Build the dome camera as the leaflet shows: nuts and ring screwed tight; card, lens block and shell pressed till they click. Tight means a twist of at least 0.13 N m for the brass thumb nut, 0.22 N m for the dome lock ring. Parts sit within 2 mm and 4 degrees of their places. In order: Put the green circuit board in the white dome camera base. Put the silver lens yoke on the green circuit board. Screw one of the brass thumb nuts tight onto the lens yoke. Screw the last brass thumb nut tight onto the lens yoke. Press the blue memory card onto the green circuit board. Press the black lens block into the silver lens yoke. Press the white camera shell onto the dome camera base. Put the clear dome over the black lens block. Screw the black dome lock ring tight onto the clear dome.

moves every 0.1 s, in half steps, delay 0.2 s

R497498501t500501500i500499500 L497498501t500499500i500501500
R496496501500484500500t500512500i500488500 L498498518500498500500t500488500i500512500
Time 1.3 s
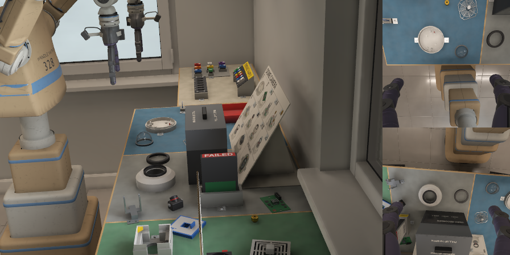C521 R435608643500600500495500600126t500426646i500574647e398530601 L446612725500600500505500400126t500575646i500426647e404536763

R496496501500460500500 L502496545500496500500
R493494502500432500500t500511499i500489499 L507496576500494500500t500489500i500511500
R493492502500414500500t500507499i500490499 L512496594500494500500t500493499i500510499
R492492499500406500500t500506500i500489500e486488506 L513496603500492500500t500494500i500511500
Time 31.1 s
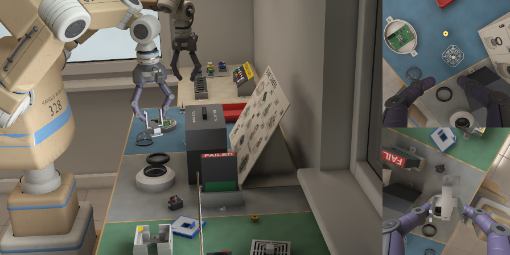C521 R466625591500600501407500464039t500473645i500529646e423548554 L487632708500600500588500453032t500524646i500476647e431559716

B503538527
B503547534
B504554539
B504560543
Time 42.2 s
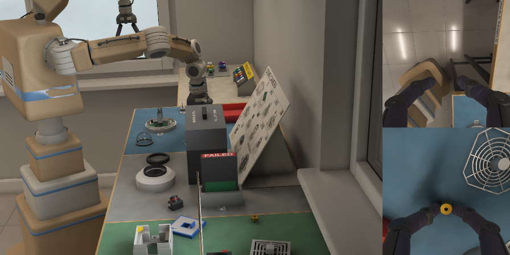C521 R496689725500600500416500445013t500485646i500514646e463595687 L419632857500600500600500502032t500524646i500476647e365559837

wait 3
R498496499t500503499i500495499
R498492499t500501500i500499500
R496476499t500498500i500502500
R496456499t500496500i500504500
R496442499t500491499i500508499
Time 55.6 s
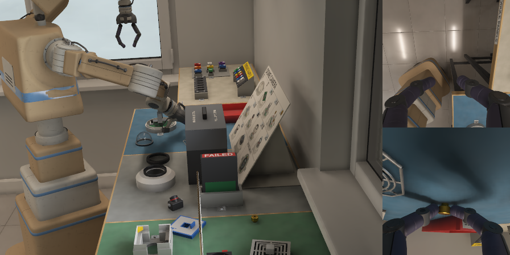C521 R492690727556572542440500580020t500479644i500516644e456615644 L419632857500600501600500502032t500524646i500476647e366560836

R503484503474514536500t500500499i500501500
R502486501473514538500t500501499i500498499
R502488501475512538500t500501500
R503492503477512539500
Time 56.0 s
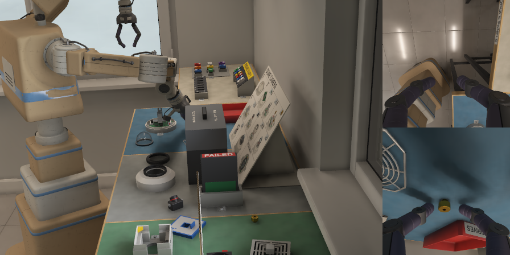C521 R493688728540588526446500584036t500474646i500527647e461609656 L419632857500600501600500502032t500524646i500476647e366560836

R503496503477512539500e507478595
R501496504477512539500e499468602
R501496503481510534500
R501496503488508525500e492484584
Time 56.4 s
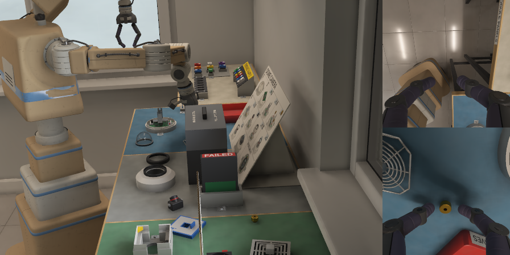C521 R493688728515598508454500589035t500474646i500526646e464604672 L419632857500600501600500502032t500524646i500476647e366559837

R500496500493504515500
hold
hold
hold
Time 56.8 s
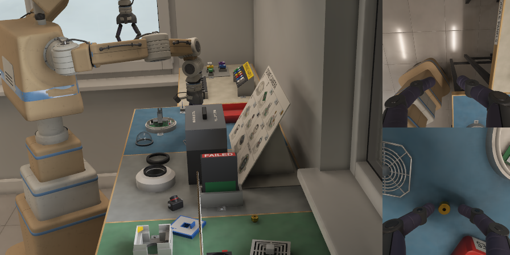C521 R493688728500600500458500591035t500474646i500526646e463600687 L419632857500600500600500502032t500524646i500476647e365559837

hold
hold
hold
R497498497
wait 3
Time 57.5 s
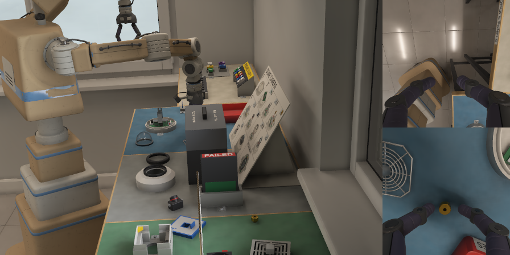C521 R493688728500600500458500591035t500474646i500526646e463600688 L419632857500600500600500502032t500524646i500476647e365559837

R499500497
R501502496
Re497498510
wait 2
R496498499
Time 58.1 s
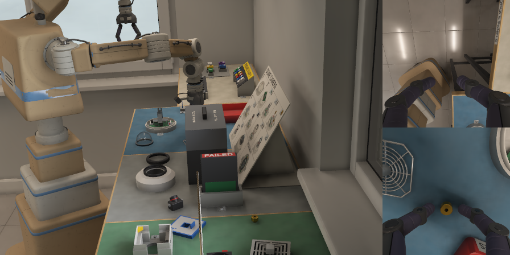C521 R494689728500600500458500591035t500474646i500526646e463600688 L419632857500600500600500502032t500524646i500476647e365559837

Rt500505500i500495500
hold
Rt500506500
Rt500506500i500495500
Rt500505500i500495500
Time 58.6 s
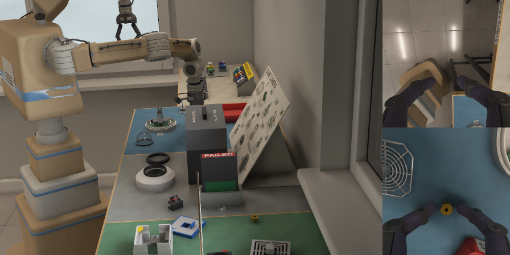C521 R494688728500600500458500591028t500478646i500523646e463599688 L419632857500600500600500502032t500524646i500476647e365559837

Rt500505500
Rt500505500i500495500
Rt500503500i500495500
Rt500503498i500495498
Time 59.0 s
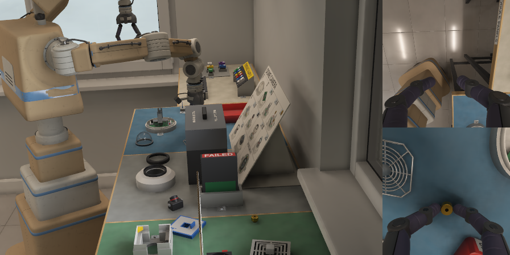C521 R494688728500600500458500591017t500484646i500518647e463599688 L419632857500600500600500502032t500524646i500476647e365559837

Rt500508496i500488495
Rt500513494i500482492
Ri500482492
Ri500482492
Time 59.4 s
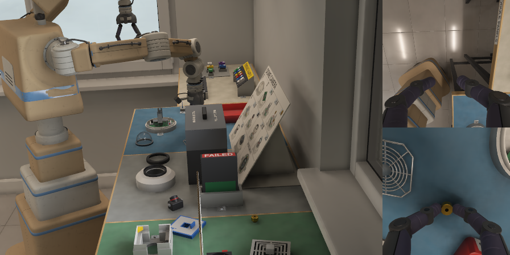C521 R494688728500600500458500591014t500485646i500516646e463599688 L419632857500600500600500502032t500524646i500476647e365559837

Rt500513495
hold
hold
R496482499
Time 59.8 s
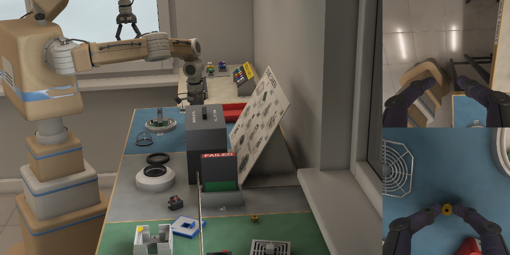C521 R494689728500600500458500591013t500486646i500515646e463599688 L419632857500600500600500502032t500524646i500476647e365559837

R496462499e498470506
R493430502501502498500e493446502
R483410507500508500500e491434503
R455412521500520500500e486430504
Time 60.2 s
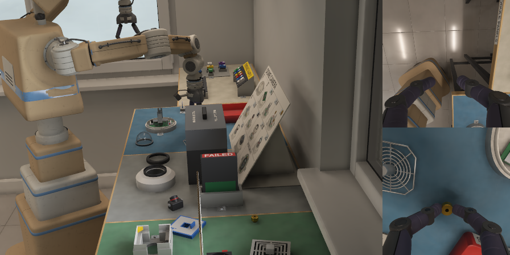C521 R494684728500600500458500591013t500486646i500516646e463596687 L419632857500600500600500502032t500524646i500476647e365559837

R426428539500534500500e483438513
R407454548499542502500e483454522
R404472551499544502500e485470529
R416514545499538502500e493502534
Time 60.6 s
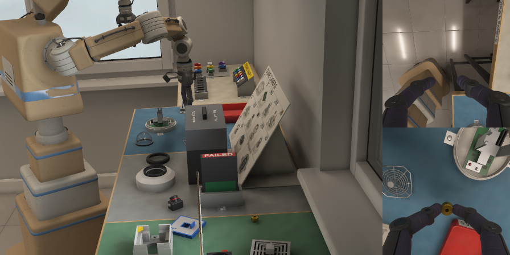C521 R483668734501600500474500597013t500486646i500516646e460582687 L419632857500600500600500502032t500524646i500476647e365559837

R437552534499528502500
R462566519501516503500
R484556505502506501500
R496532499
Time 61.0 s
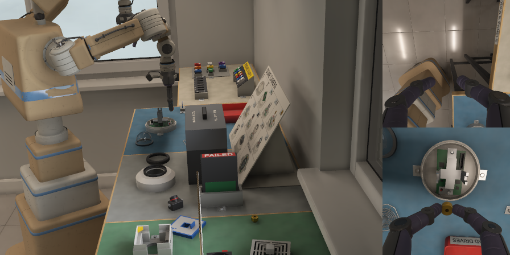C521 R468673742500600499498501600013t500486646i500516646e459581693 L419632857500600500600500502032t500524646i500476647e366559837

R499510497
hold
hold
hold
hold
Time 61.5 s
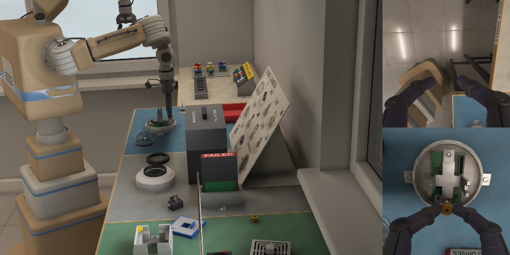C521 R467679743500600500499500600013t500486646i500516646e460587694 L419632857500600500600500502032t500524646i500476647e365559837

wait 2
R499500497
R499504497
R499506497
R498506499
R498506499
R498506499
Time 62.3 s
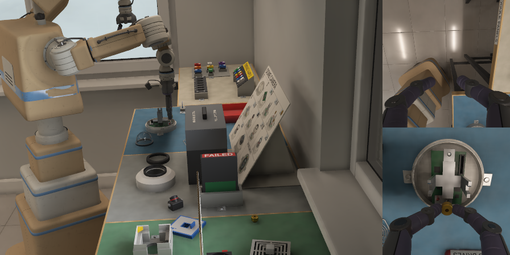C521 R468680742500600500499500600013t500486646i500516646e460587694 L419632857500600500600500502032t500524646i500476647e365559837

R499506497
R499508497
R499508497
R498506499
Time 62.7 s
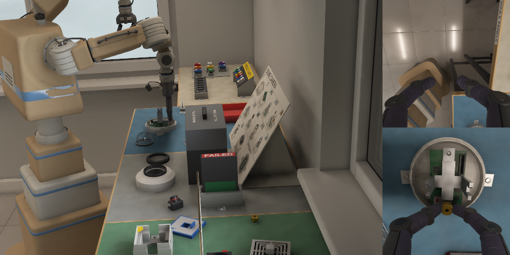C521 R468682743500600500499500600013t500486646i500516646e460589694 L419632857500600500600500502032t500524646i500476647e365559837

R498498499
hold
hold
hold
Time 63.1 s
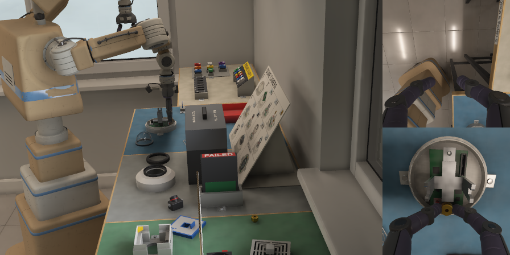C521 R467683742500600500499500600012t500486646i500515646e460589694 L419632857500600500600500502032t500524646i500476647e365559837

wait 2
Rt500512495i500483494
R499498497500502500500t500506498i500492498
Rt500499500i500501500
R498494499t500497500i500502500
R497492497500498500500t500496500i500504500
R488494484t500496500
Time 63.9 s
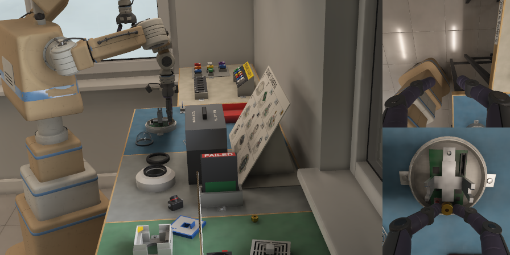C521 R468683742500600500500500600015t500485646i500517646e460589694 L419632857500600500600500502032t500524646i500476647e366559837

R485496468500498500500
R517498472
R552498489i500496498
R546500525i500491497
